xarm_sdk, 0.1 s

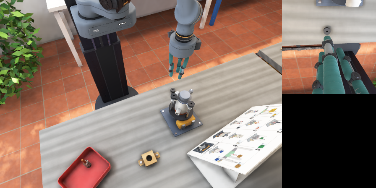R 449 257 981, 0 -1 -100, 67 -74 1, 33. Base. Camera 894 -88 1581, -55 20 -81, 39 92 -4
arm.set_servo_cartesian([449.4, 256.6, 980.6, 179.7, 0.2, 42.4])
arm.set_gripper_position(218)
base.move(0.0, 0.0, 0.0)

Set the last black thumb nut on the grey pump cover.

arm.set_servo_cartesian([450.3, 256.2, 932.6, 179.9, 0.1, 42.2])
base.move(0.0, -0.1, 0.0)
